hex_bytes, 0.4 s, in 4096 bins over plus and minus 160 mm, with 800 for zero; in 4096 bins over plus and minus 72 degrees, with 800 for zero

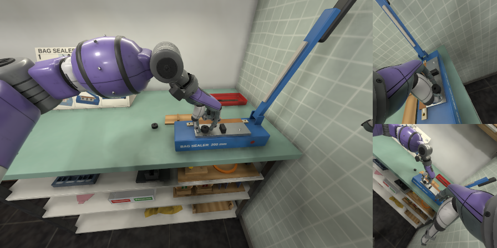R 217 74 46, 0 100 -1, -26 1 97, 96, tips 15 -12 123, 21 106 124, 4 106 125, -13 107 122. L 60 252 310, -1 100 0, -96 -1 -28, 16, tips 16 -25 124, 15 -69 125, 6 -44 66, -10 -41 58. Base. Head 22 37. Camera 335, 0 61 80, 100 0 0

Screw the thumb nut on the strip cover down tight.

8008008008008008000008008008008008008008008008008008008007FA7FF7FE7FB80B317D087FE80E8008007F480080080185380080F860800800800800800
